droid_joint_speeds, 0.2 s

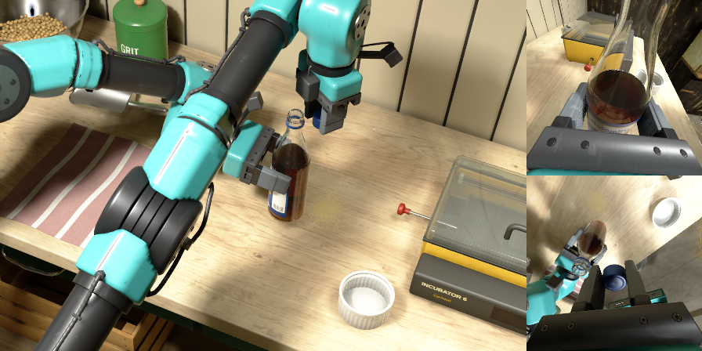R joints -20 64 15 -20 107 -150, 785 -126 297, 0 0 -100, -26 -97 0, 31. L joints -10 57 66 81 47 61, 793 -63 130, 39 -91 -17, -92 -39 0, 65. Camera -27 -718 1190, 53 46 -72, 69 -72 5

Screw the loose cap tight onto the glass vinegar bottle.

[0.00, 0.00, 0.00, 0.00, 0.00, 0.00, 1.00, -0.18, 0.09, -0.03, 0.14, -0.16, -0.06, 0.41]
